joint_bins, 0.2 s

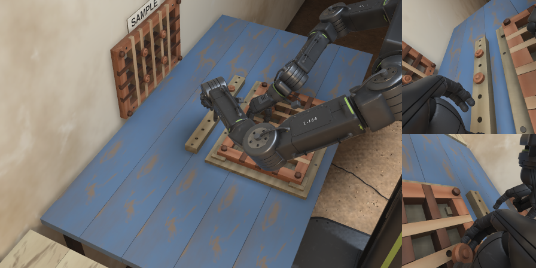R joints 53 29 -94 109 19 -60 61, 421 14 69, 0 0 -100, 83 57 0, 23, tips 13 19 104, 20 55 105, 5 55 105, -8 35 47, -18 35 43. L joints 51 27 -67 76 68 -50 -21, 563 50 87, 0 0 -100, -50 87 0, 39, tips 13 -14 105, 19 -65 105, 5 -65 105, -8 -34 55, -18 -33 50. Torso joints 840. Base. Camera 119 1073 1102, 31 -64 -71, -89 -45 1

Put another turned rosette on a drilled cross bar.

127 126 128 127 126 127 129 27 128 128 128 128 128 128 128 128 128 128 128 128 128 128 128 128 128 128 128 128 128 128 123 128 128 128 128 128 128 128 128 128 128 128 128 128 128 128 128 128 128 128
